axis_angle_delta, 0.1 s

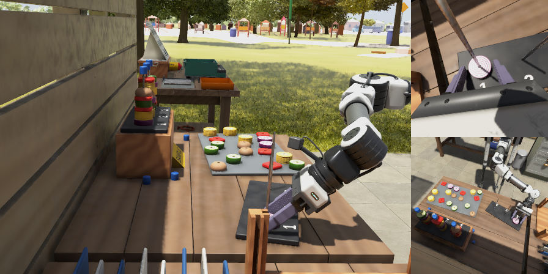R 953 90 31, 61 -36 -71, -51 -86 0, 61. Base. Camera 1359 780 403, -34 -90 -26, -94 34 3

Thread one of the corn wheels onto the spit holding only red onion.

position: -1.8 0.7 0.7; rotation: 0.25 -0.61 -0.75 0.1
base: 0.0 0.0 0.0
